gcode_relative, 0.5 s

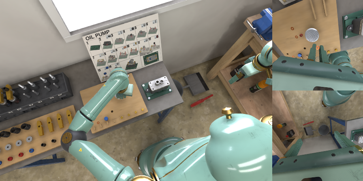R 310 -381 236, 0 0 -100, 0 100 0, 110. L 480 172 120, 0 0 -100, -51 -86 0, 12. Base. Camera 189 211 953, 33 -13 -94, -38 -93 0

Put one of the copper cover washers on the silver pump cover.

T2 G91 G1 X-8.9 Y-112.1 Z9.3 A0.0 B0.0 C0.0 S8.7
